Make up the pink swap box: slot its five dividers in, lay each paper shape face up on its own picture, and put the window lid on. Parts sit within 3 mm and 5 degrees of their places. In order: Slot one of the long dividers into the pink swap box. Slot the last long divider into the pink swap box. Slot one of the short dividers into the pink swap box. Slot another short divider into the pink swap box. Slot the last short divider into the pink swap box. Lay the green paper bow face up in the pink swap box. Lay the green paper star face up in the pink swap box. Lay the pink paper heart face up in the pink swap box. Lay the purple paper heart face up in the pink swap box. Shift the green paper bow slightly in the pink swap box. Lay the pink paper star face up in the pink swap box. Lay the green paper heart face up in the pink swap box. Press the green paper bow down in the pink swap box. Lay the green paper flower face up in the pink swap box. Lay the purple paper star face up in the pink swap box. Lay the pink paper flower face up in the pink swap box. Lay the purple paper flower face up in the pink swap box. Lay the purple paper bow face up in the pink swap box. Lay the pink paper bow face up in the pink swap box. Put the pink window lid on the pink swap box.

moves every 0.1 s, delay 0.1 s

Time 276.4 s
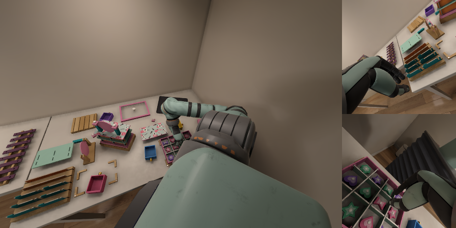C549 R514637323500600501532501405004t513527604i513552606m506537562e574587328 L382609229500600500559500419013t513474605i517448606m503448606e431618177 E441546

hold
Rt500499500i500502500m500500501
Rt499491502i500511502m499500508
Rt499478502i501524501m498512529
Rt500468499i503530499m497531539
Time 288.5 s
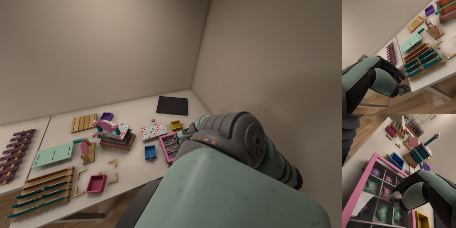C549 R520642324496600502400496503011t513527605i518550605m504551605e592594271 L382608229500600500559500419013t513474605i517448606m503448606e431618178 E441546

R500504500
R500504499
R500504499
R500504500t502512497
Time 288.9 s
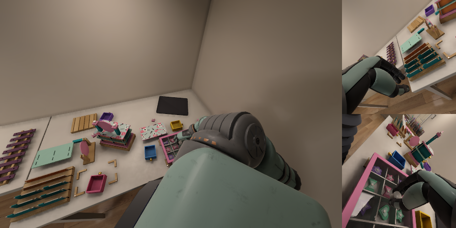C549 R520645324496600502400496503011t513527605i518550605m504551605e591595270 L382608229500600500559500419013t513474605i517448606m503448606e431618178 E441546

R500504500
R500503499501500500500
R500501499
Rt502513496
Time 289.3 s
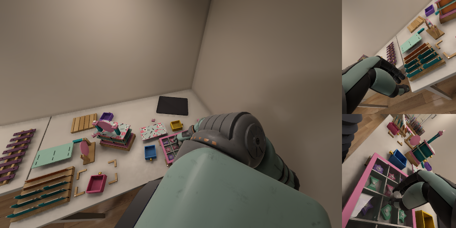C549 R520646324496600503400496503011t513527605i518551605m504551605e590596270 L382608229500600500559500419013t513474605i517448606m503448606e431618178 E441546

R500500500t502514495i499490497m500494497
Rt503516494i499489496
R500499500
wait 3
Rt502513496i499491497m500495498
Rt501505499i500497499m500498499
Rt500499500i500501500m500501500
Rt500499500i500501500m500501500
Rt500498500i500502500m500502500
Rt500498500i500502500m500502500
Rt500495500i500505500m500505500
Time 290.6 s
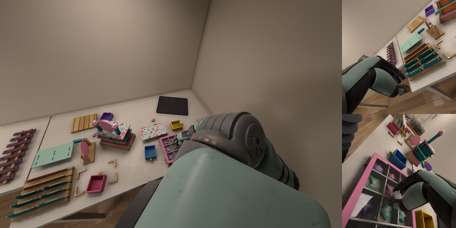C549 R520646325496600503400496503015t513525605i518553606m503553605e590596270 L382608229500600500559500419013t513474605i517448606m503448606e431618178 E441546

Rt500490500i500508500m500508500
Rt499490500
Rt499491500
Rt499494500
